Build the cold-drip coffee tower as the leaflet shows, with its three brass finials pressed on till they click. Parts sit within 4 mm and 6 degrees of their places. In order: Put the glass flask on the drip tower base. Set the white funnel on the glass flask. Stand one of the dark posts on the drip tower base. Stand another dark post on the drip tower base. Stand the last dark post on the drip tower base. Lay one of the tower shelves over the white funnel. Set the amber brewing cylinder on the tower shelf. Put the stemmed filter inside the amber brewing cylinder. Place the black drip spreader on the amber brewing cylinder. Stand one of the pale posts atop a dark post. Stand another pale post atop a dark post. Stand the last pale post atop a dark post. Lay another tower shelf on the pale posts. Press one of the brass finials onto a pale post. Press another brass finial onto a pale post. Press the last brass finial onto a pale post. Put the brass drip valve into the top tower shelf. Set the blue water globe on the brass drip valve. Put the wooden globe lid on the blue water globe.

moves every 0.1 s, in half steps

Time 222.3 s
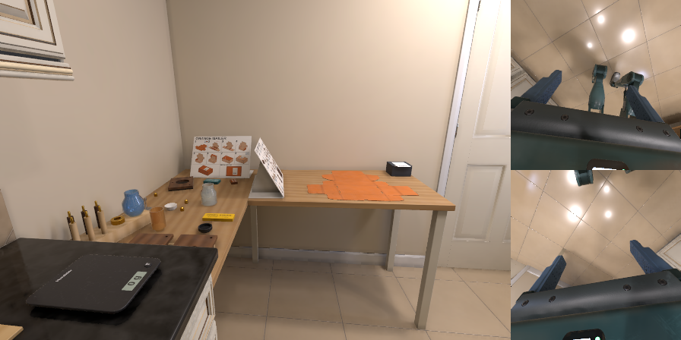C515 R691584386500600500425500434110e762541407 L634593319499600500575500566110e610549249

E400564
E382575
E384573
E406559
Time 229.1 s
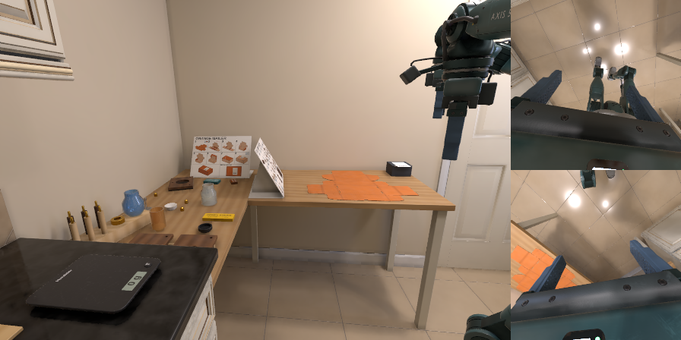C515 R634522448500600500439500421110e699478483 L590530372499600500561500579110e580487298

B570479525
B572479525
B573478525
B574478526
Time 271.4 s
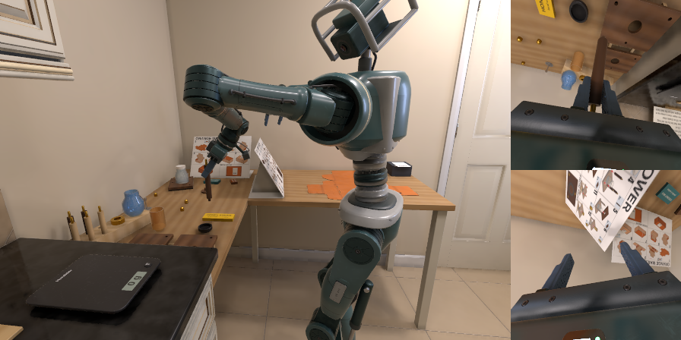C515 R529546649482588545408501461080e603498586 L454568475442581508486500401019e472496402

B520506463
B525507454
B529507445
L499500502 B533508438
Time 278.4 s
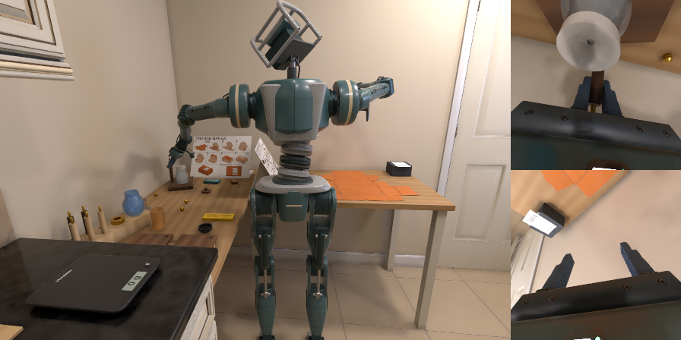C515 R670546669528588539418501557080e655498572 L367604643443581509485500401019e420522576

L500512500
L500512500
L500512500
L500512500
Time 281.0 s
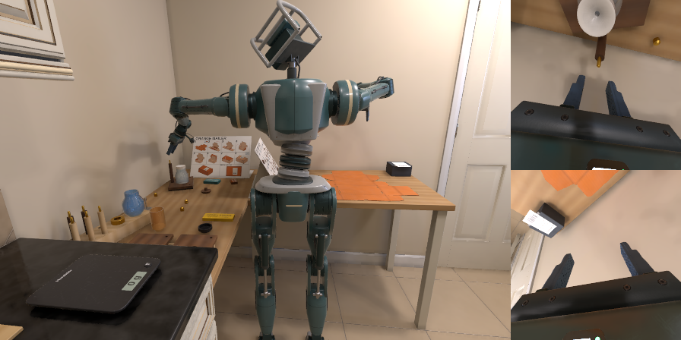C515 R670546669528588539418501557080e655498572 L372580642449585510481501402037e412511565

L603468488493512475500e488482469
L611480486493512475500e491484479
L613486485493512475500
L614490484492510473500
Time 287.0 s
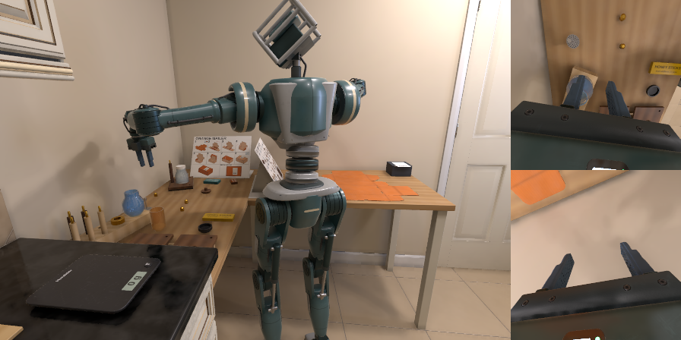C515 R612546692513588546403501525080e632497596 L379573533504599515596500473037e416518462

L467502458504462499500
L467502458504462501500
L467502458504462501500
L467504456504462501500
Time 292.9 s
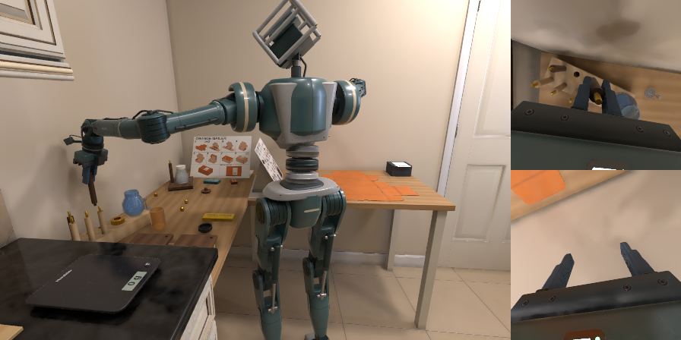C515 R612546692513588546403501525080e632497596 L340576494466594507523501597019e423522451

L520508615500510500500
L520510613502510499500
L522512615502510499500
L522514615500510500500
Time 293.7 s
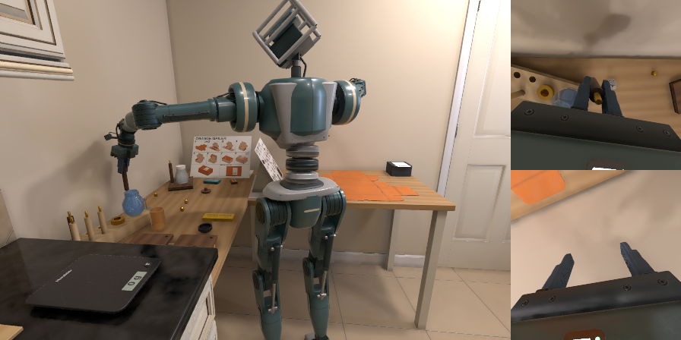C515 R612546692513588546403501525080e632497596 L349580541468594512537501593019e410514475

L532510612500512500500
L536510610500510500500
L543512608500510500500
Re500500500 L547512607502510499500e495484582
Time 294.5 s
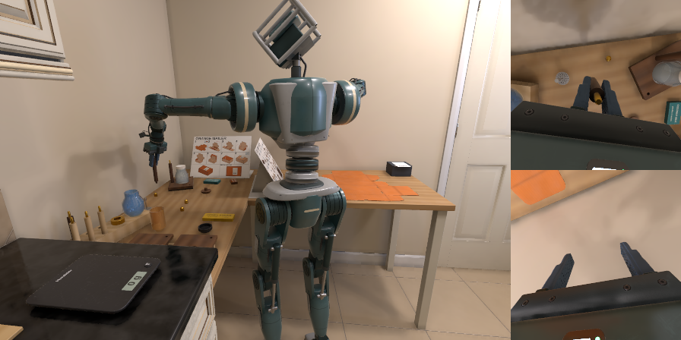C515 R612546692513588546403501525080e632497596 L368585585470594517550501587019e408509509

L561512598502510499500
L561512598502510499500
L561512598500510500500e531506589
L561512598500510500500e538504591
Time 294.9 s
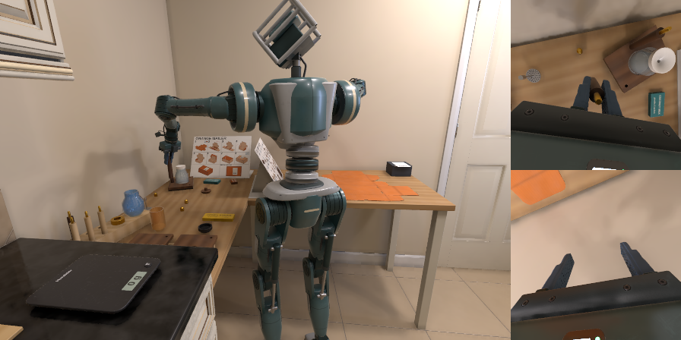C515 R612546692513588546403501525080e632498596 L381587605472594519556500583019e413510526

L561514598500510500500
L558520595500510500500
L552532584500508500500
L542540566502508499500
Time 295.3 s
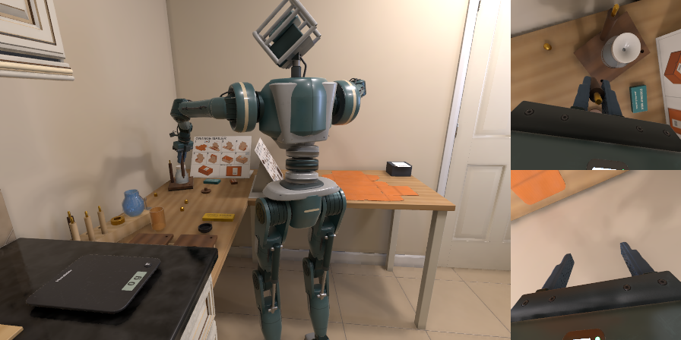C515 R612546692513588546403501525080e632497596 L393591625473594520561501579019e423515545

L526542542
L513536521
L504522507
hold
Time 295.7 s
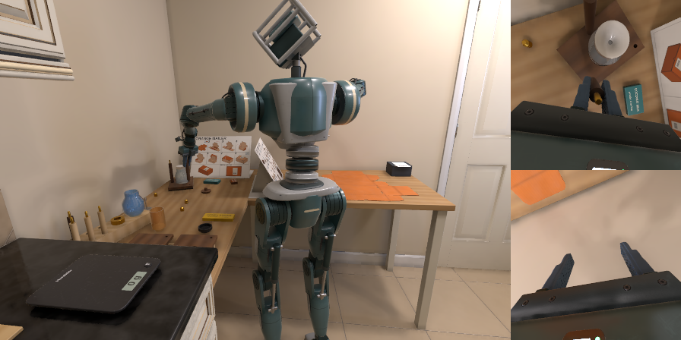C515 R612546692513588546403501525080e632497596 L396599631474594522563500578019e429521551

hold
hold
L499502498
L501506497
L503508495501500502500
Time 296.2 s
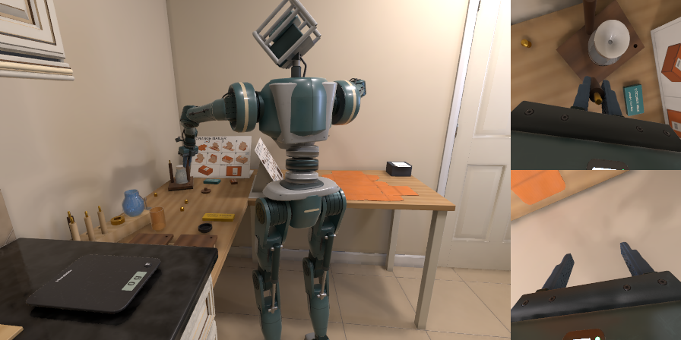C515 R612546692513588546403501525080e632497596 L397599631474594522563500578019e429522551

L503510495
L501508496
L500510494
L501510496
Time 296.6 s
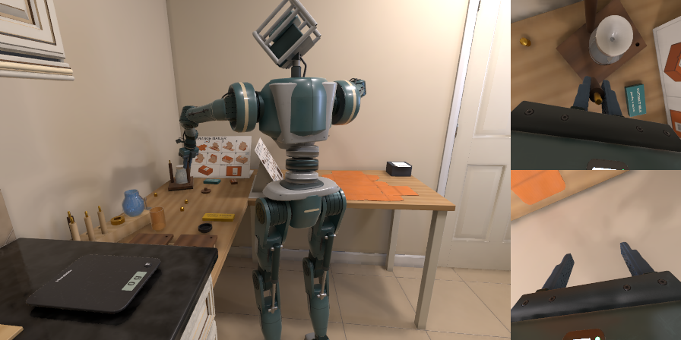C515 R612546692513588546403501525080e632497596 L397601630473594522563500578019e428522550

L501510496
L501510497
L502510499501500502500
L500510500
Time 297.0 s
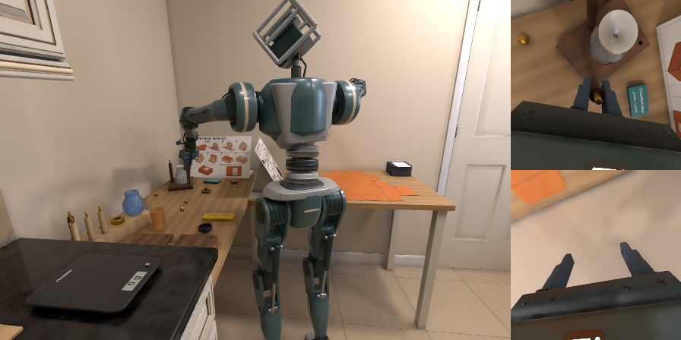C515 R612546692513588546403501525080e632497596 L397603629472594522563500578019e428523550

L500510500
L499512498
L500512500
L500512500
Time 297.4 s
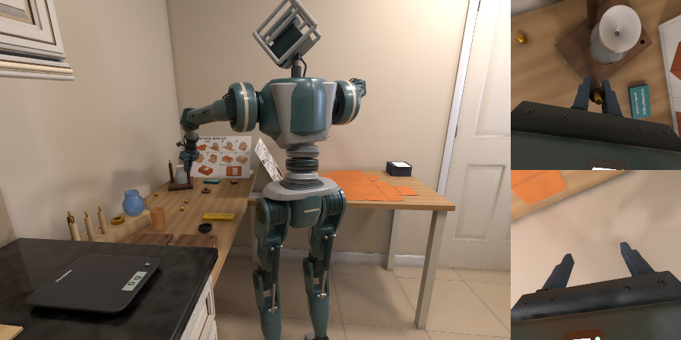C515 R612546692513588546403501525080e632497596 L397606629472593522563500578019e429525550

L500510500
L500508500
hold
L498502501
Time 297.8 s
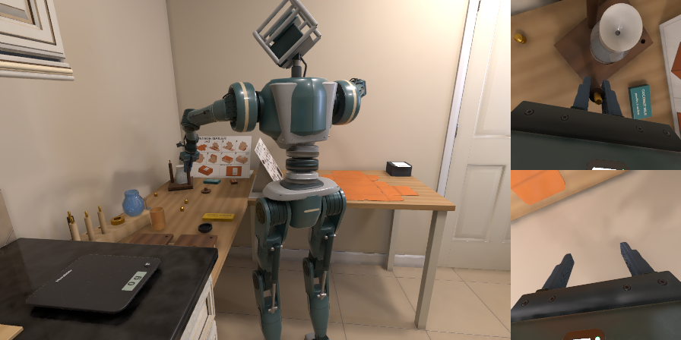C515 R613546692513588546403501525080e632497596 L397606629472593522563500578019e429525550

hold
hold
L500502500
hold
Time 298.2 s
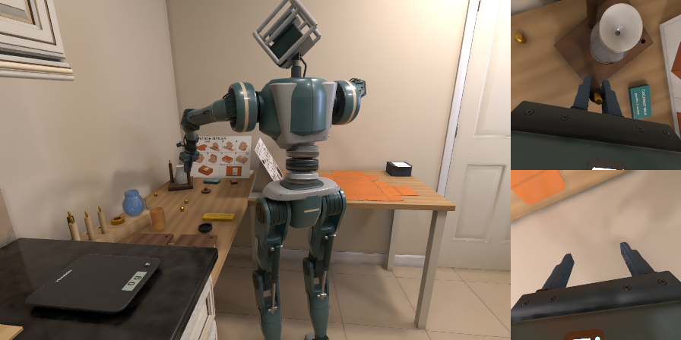C515 R612546692513588546403501525080e632498596 L397606629472594522563500578019e429525550

hold
L500502500500500500518
hold
hold
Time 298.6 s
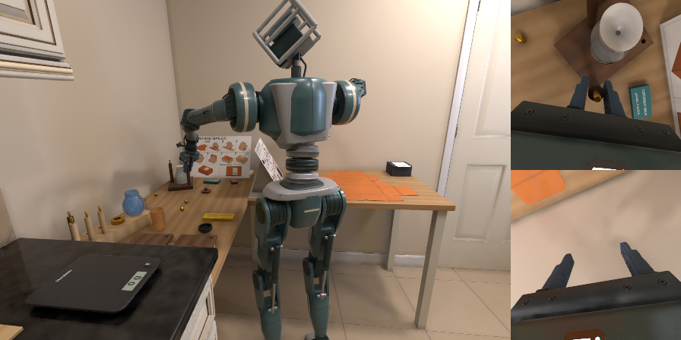C515 R612546692513588546403501525080e632498596 L397607629472593522563500578031e429525550

hold
L500498500
L500482500
L498460501
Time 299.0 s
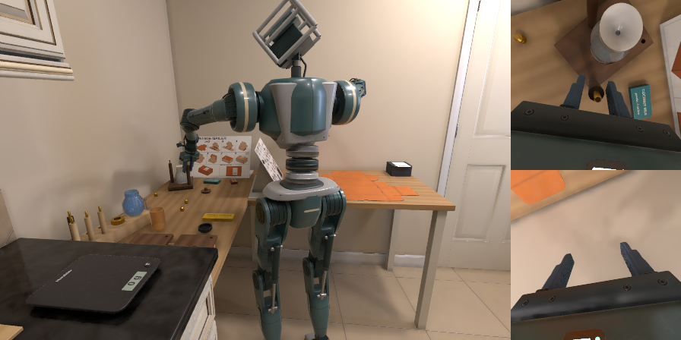C515 R612546692513588546403501525080e632497596 L397606629472593522563500578037e429525550

L499430503
L500408500
L495398491500496500500
Re500500500 L488402475500492500500e469438462
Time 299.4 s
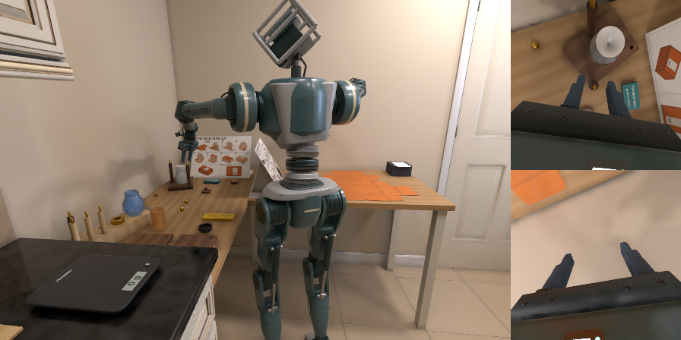C515 R612546692513588546403501525080e632497596 L397588629472593522562500578037e424515546

L476426447501486502500e461444445
L465454419501482502500e454458422
L457480400501482502500e452476410
L456492397501482502500
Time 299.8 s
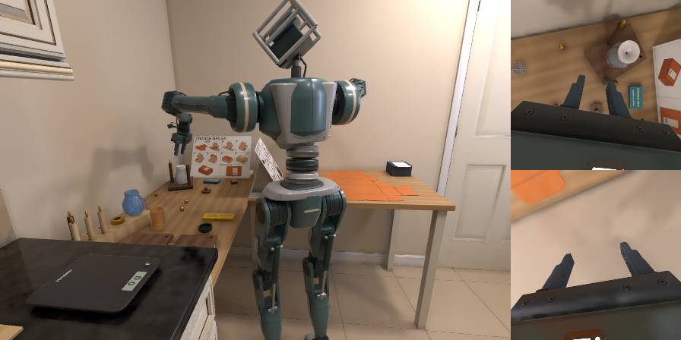C515 R612546692513588546403501525080e632498596 L391577613468593520553500585037e415506531

L456498397501480502500
L456500397501480502500
L456500397501482502500
L456500397501482502500
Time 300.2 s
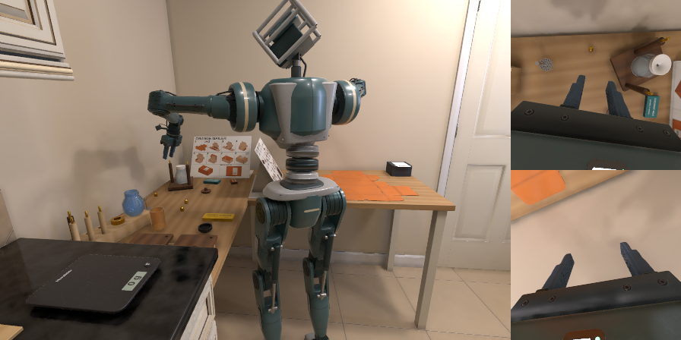C515 R612546692513588546403501525080e632497596 L382577592465592516541500591037e408506511

L457502394501480502500
L457502394501480502500
L457502394499480503500
L455500395499482503500
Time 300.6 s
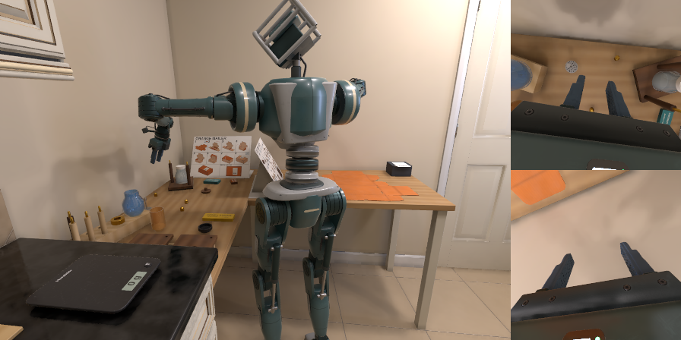C515 R612546692513588546403501525080e632497596 L373578570461592512528500596037e407510492

L457500394501482502500
L457500394501482502500
L457500394499480503500
L457502394499480503500e525528429
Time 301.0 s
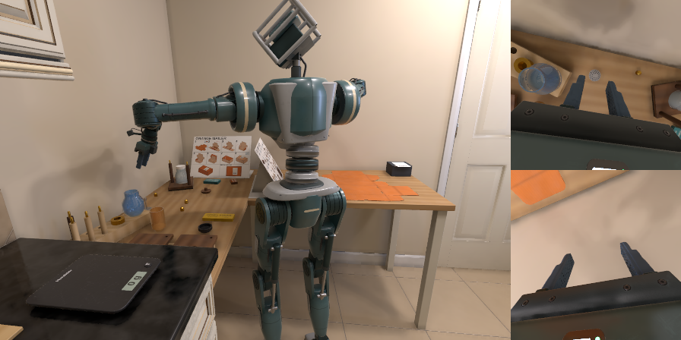C515 R612546692513588546403501525080e632497596 L364578548459591507515499599037e410514475

L457502394499480503500e527530433
L458502396501482502500e528528438
L457500394499482503500e530526444
L459500393499480503500
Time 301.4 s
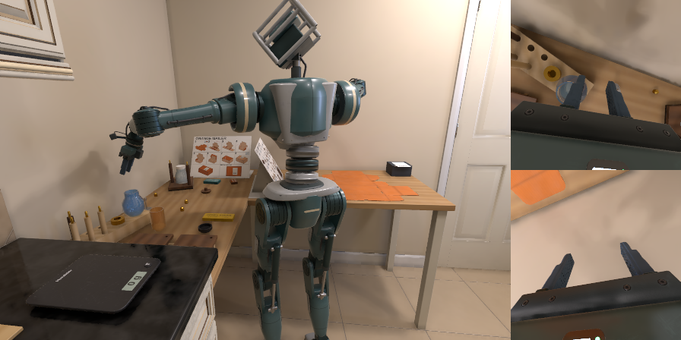C515 R612546692513588546403501525080e632498596 L355578526457590501502499600037e416520461

L460500395499480503500
L457502394499482503500
L458500396499482503500
L460500395499480503500e522512472
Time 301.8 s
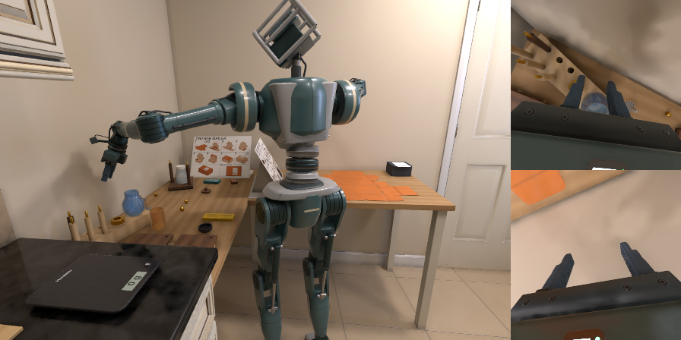C515 R612546692513588546403501525080e632497596 L346578504456590495488500599037e422523453

L460500395499480503500e522516476
L460500395499482503500e515510482
L460504395499482503500
L460508397499482504500
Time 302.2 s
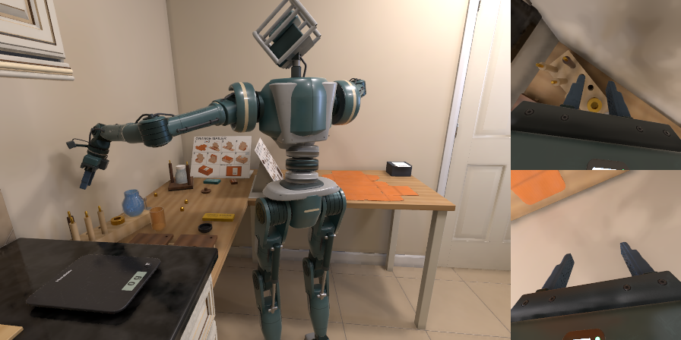C515 R612546692513588546403501525080e632497596 L337579483456589489475500597037e425525449

L463518405499482504500
L470528419499484503500
L479534448
L489534472500496500500
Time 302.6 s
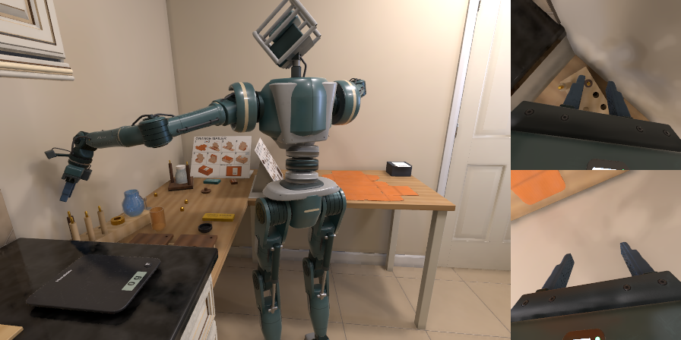C515 R612546692513588546403501525080e632497596 L331584466456588484465500594037e425525449

L496524489
L499512496
hold
hold
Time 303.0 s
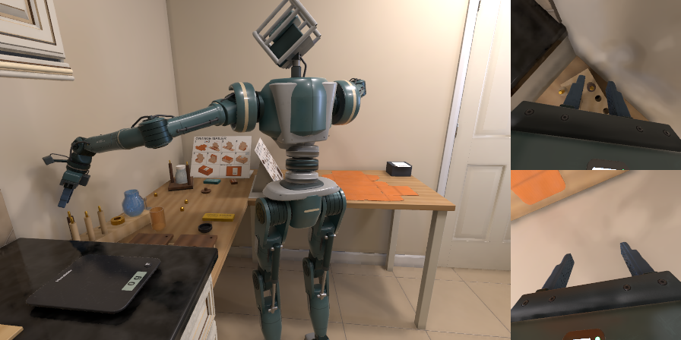C515 R612546692513588546403501525080e632497596 L330588465456588483464500593037e425526450

L500520500
L499540496e502514506
L499556496e499520511
L501564497e496522514
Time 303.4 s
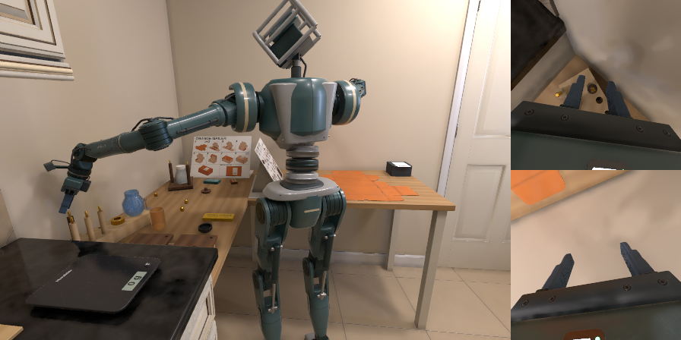C515 R612546692513588546403501525080e632498596 L330595464456588483464500593037e424528452

L502566499498500501500
L499562498
L499548498
L500534500
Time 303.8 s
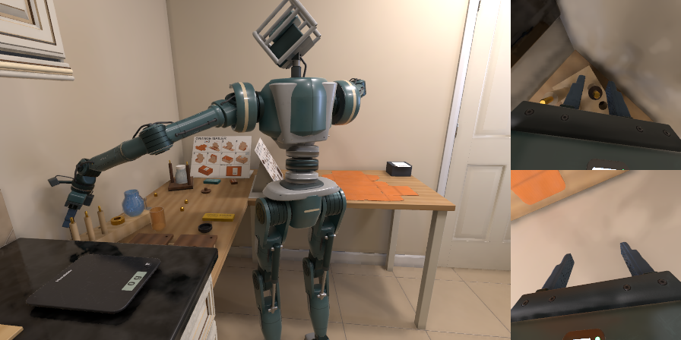C515 R612546692513588546403501525080e632498596 L330607464456588483464500593037e422532455

L500518500
hold
hold
hold
L502500499500500500463
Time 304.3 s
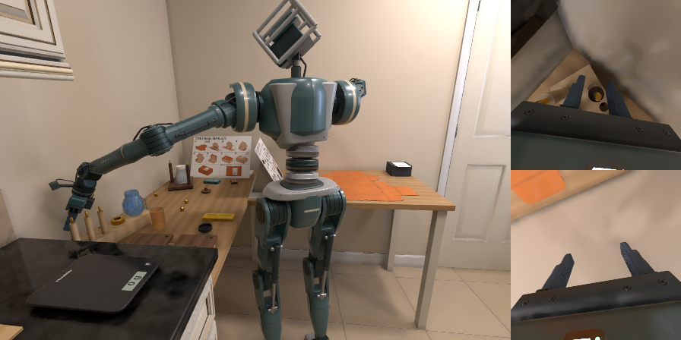C515 R612546692513588546403501525080e632498596 L330610464456588483464500593037e422533456

hold
hold
hold
hold
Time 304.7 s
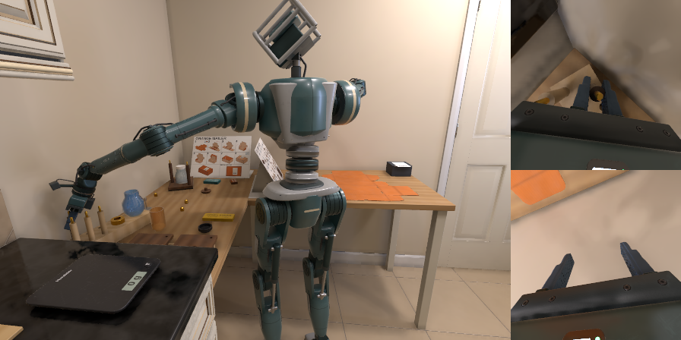C515 R612546692513588546403501525080e632498596 L330610464456588483464500593019e422533456

hold
hold
L500500500500500500500
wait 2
L500476500
L500448500
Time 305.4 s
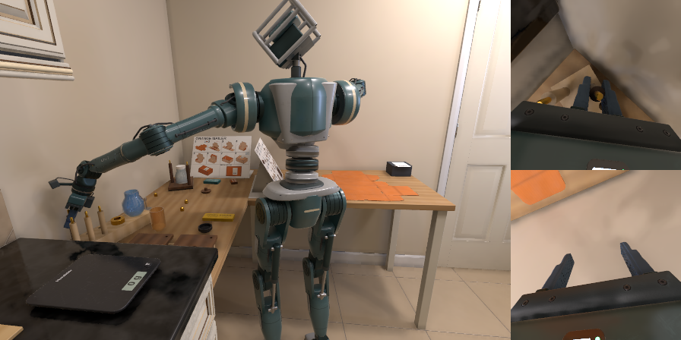C515 R612546692513588546403501525080e632498596 L330606464456588483464500593019e423533455

L501418502
L500402506500502500500
L501404529500510500500
L506416557500520500500e505486488
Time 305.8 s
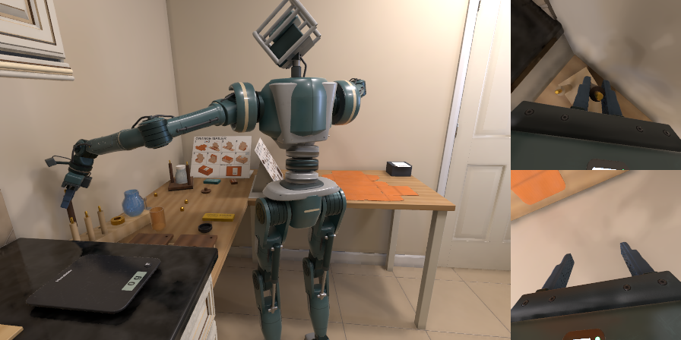C515 R612546692513588546403501525080e632498596 L331587468455588485469500595019e425526450

L507440588500526500500
L511464606500528500500
L512482614500528500500
L512488616500528500500
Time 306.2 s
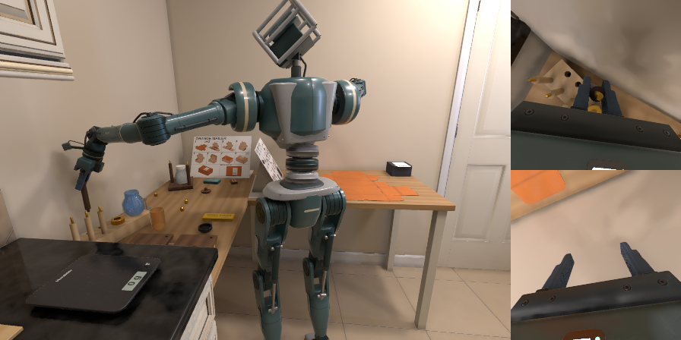C515 R612546692513588546403501525080e632497596 L333580489453588494488500599019e423524452

L513490618502528499500
L515492617502528499500e476494535
L515492617499528498500
L514490615500528500500
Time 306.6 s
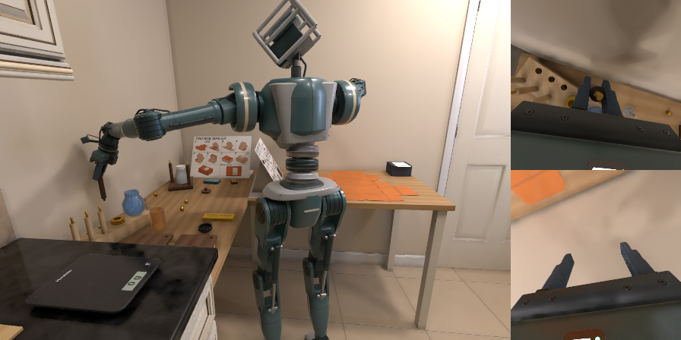C515 R612546692513588546403501525080e632497596 L336578513453588503508500600019e418521459

L519490618502530499500
L526490613502528499500
L539488609500528500500
L552490603500528500500
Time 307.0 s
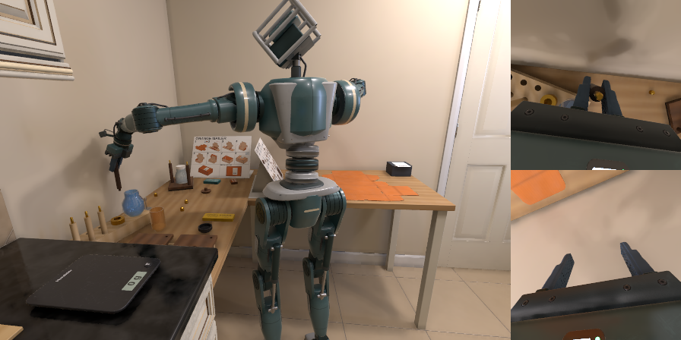C515 R612546692513588546403501525080e632497596 L343576537454588513528500596019e413517468

L568490594500528500500
L578488584501528497500
L589488572501528497500
L595490566500528500500e501504504
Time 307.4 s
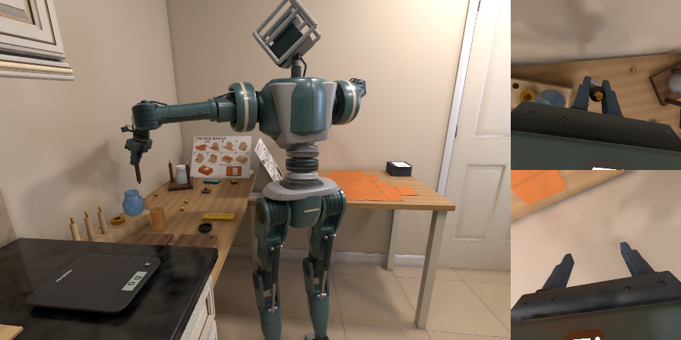C515 R612546692513588546403501525080e632497596 L360573553459588522547500588019e411515472

L599490560500528500500
L601490558500528500500
L603492557499530498500
L601492558499528498500
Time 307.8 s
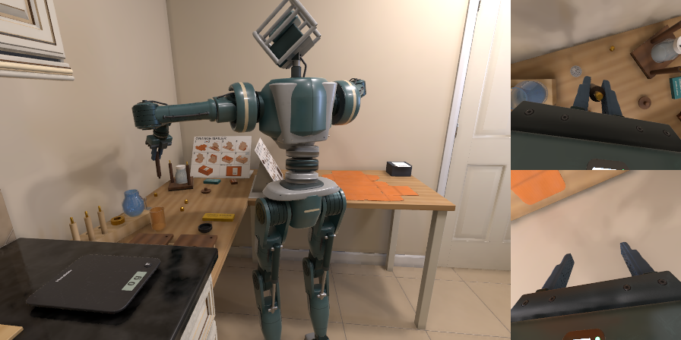C515 R612546692513588546403501525080e632498596 L381571565464588530564500577019e411515474

L601488558501528497500
L600490556500528500500
L593490552500526500500
L582492545500522500500
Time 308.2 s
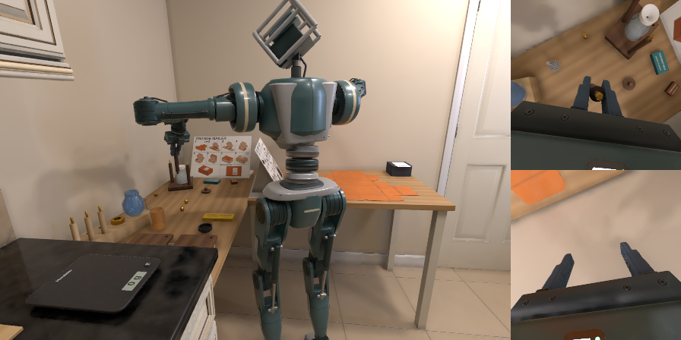C515 R612546692513588546403501525080e632498596 L401569576470588536577501563019e409512481

L562494535501518497500
L543496524501512497500
L523498513500506500500
L508500506500502500500
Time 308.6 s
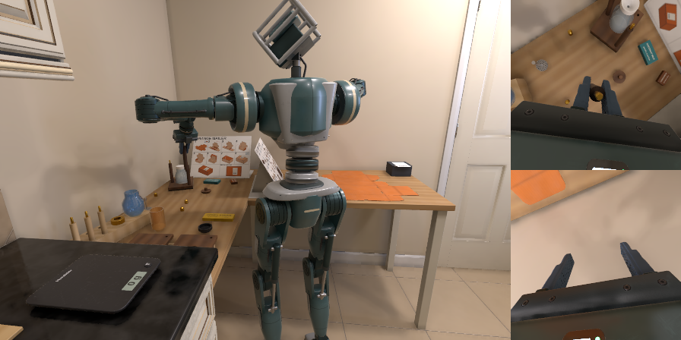C515 R612546692513588546403501525080e632498596 L409568580473588538582500558019e408510486

L500500500
hold
E498500
E485500
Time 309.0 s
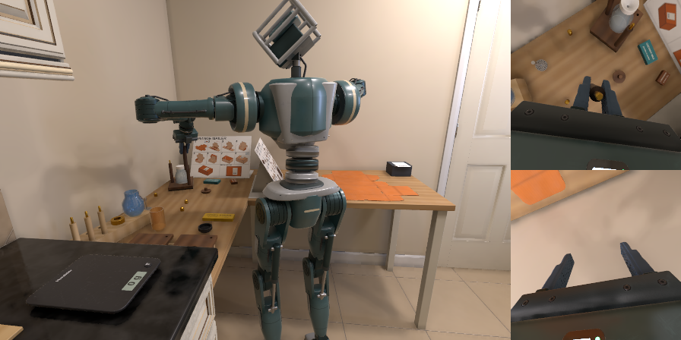C515 R612546692513588546403501525080e632498596 L409568580473588539582500557019e408510486

E461500
E429500
E396500
E369500
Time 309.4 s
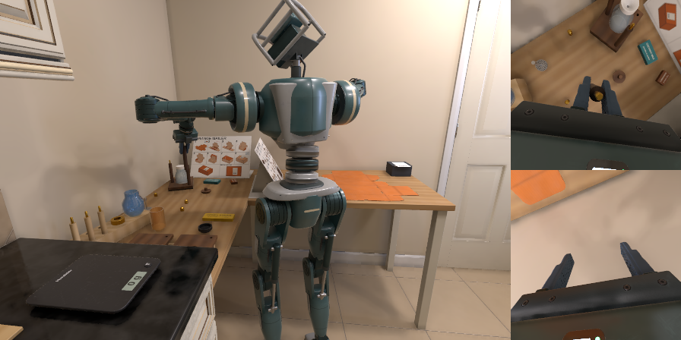C515 R612546692513588546403501525080e632498596 L409568580473588539582500557019e408510486

E349500
E339500
E339500
E348500
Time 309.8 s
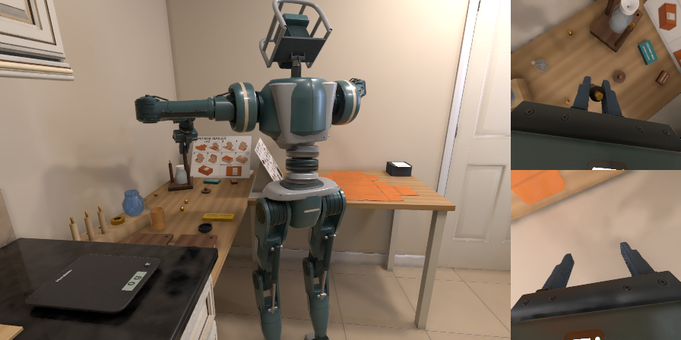C515 R612546692513588546403501525080e632498596 L409568580473588539582500557019e408510486

E368500
E395500
E430500
hold
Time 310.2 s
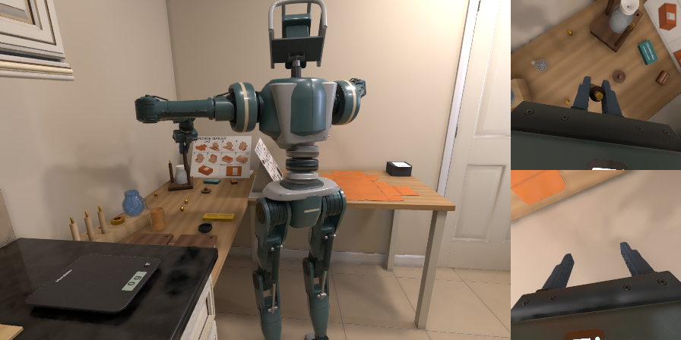C515 R612546692513588546403501525080e632498596 L409568580473588539582500558019e408510486

hold
hold
hold
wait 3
B501500496
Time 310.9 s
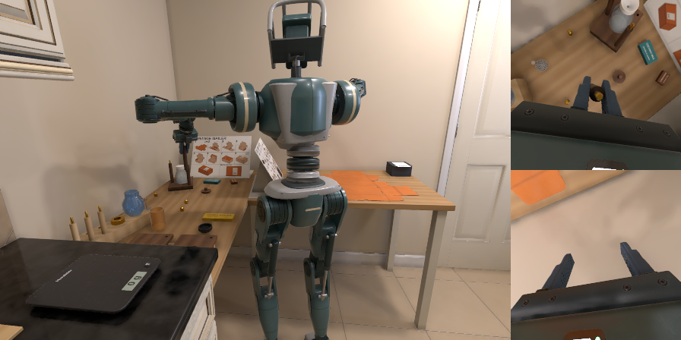C515 R612546692513588546403501525080e632498596 L409568580473588539582500558019e408510486

B503500485
B507501470
B510501454
B513501441
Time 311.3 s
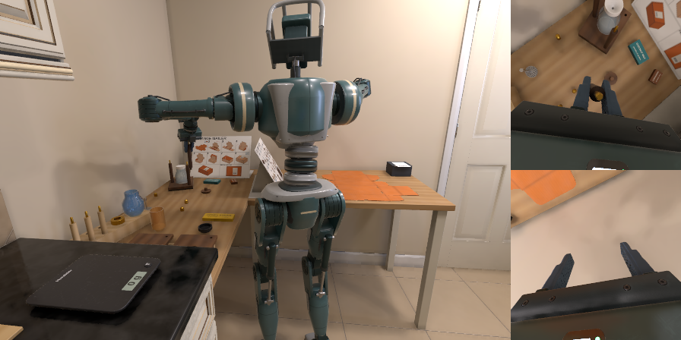C515 R626546688517588545405501533080e638498591 L415568592476588541586500551019e406510499

B515501432
B516501428
B516501427
B515501431
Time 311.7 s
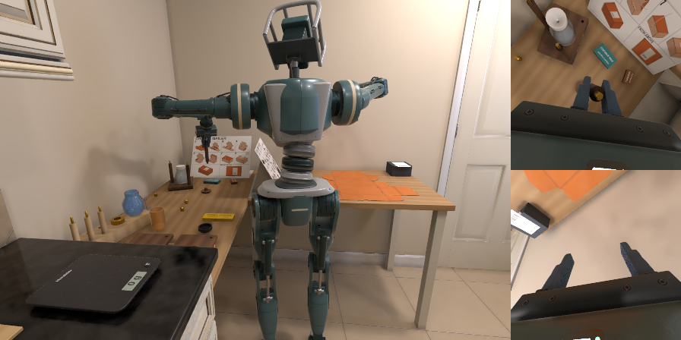C515 R660546674525588541414501551080e653498576 L434568623485588544595500533019e406510533

B514501438
B511501449
B508500463
B504500480
